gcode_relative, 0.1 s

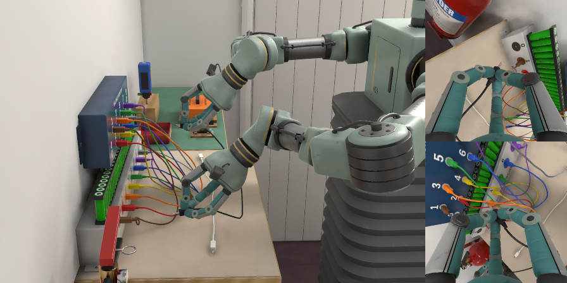R 584 35 227, 68 -12 -72, -71 13 -69, 5, tips 0 -8 143, 11 4 145, -11 5 145. L 580 268 124, 70 6 -71, 70 7 71, 5, tips 0 7 143, 12 -5 145, -11 -5 145. Base. Camera 549 1194 635, -2 -93 -37, -100 2 0

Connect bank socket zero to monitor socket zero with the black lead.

T1 G91 G1 X8.1 Y18.9 Z6.9 A0.0 B-0.1 C3.0 S0.0
T2 G91 G1 X7.7 Y-0.5 Z0.1 A0.2 B-0.1 C-2.8 S0.0
